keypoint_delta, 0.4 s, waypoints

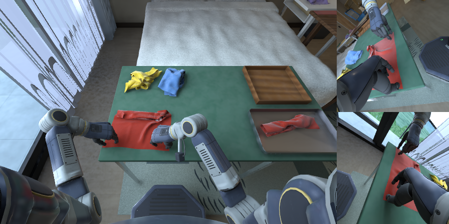R -31 638 248, -1 100 0, -98 -1 21, 21, tips 15 22 124, 15 72 125, 6 44 74, -10 41 66, -22 39 60. L -262 638 263, 0 100 0, -98 0 -21, 21, tips 15 -22 125, 15 -71 125, 7 -44 75, -10 -40 66, -21 -39 59. Base. Head 0 57. Camera 1453, 0 83 56, 100 0 0

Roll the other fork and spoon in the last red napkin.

R499503501491500501507500497t500505500i500493501m500500500r500500500l500500500 L502502501508501500492501497t501494500i500505500m500500500r500500499l500500500 B500500500
